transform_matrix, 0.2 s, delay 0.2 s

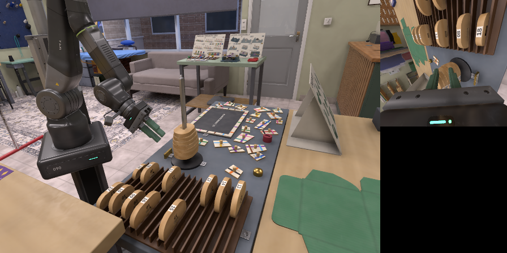R 375 279 129, 56 52 -65, -55 -35 -76, 24. Base. Camera 998 93 464, -81 40 -43, 46 89 -5
matrix: 0.623 -0.550 0.556 0.375 -0.777 -0.354 0.520 0.279 -0.089 -0.756 -0.648 0.129; gripper: 0.024
base: 0.000 0.000 0.000

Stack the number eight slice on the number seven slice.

matrix: 0.599 -0.748 0.288 0.404 -0.798 -0.523 0.301 0.245 -0.075 -0.410 -0.909 0.123
base: 0.000 0.000 -0.001
